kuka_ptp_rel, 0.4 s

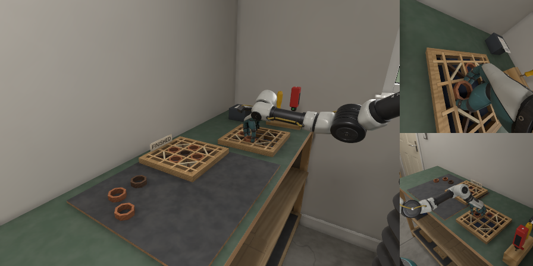R joints 32 37 57 6 -67 45, 500 -635 39, -2 0 -100, 50 -87 -1, 50, tips 17 15 125, 21 80 126, 3 79 126, -10 40 66, -21 39 59. Torso joints 396. Base. Camera 427 420 469, 27 -89 -36, -96 -28 -2

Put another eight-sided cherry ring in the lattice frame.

GRIP(63.1)
SET_thumb({thumb_x -0.9, thumb_y -11.1, thumb_z -0.8})
SET_index({index_x 1.0, index_y 8.4, index_z 0.1})
SET_middle({middle_x 1.0, middle_y 7.8, middle_z -0.1})
